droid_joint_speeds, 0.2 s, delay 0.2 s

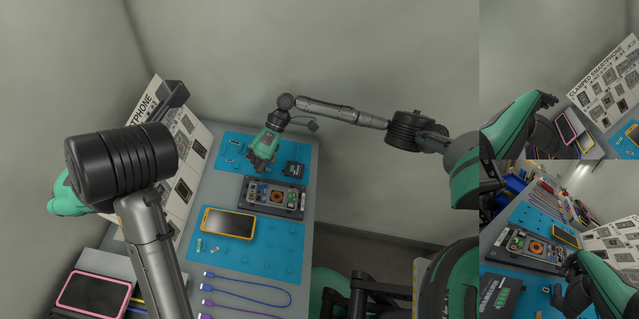R joints 25 50 -18 80 94 -80 -77, 466 -321 885, 2 9 -100, 22 97 10, 5, tips 18 32 106, 18 61 108, 6 43 74, -10 40 66, -21 39 60. L joints 90 9 -46 70 39 -103 39, 603 40 1253, 0 0 -100, -100 0 0, 96, tips 15 12 123, 21 -106 124, 4 -106 125, -13 -107 122, -28 -104 102. Torso joints 323. Base. Camera 377 127 1617, 20 -51 -84, -94 -35 -1

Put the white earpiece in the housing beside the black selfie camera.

[0.06, -0.03, -0.04, -0.10, 0.00, -0.11, -0.17, 0.94, 0.000, 0.000, 0.000, 0.000, 0.000, 0.000, 0.000, 0.000, 0.000, 0.000, 0.000, 0.000, 0.000, 0.000, 0.000, 0.00, 0.00, 0.00, 0.00, 0.00, 0.00, 0.00, 0.00, 0.000, 0.000, 0.000, 0.000, 0.000, 0.000, 0.000, 0.000, 0.000, 0.000, 0.000, 0.000, 0.000, 0.000, 0.000, 0.000, 0.000, 0.000, 0.00]
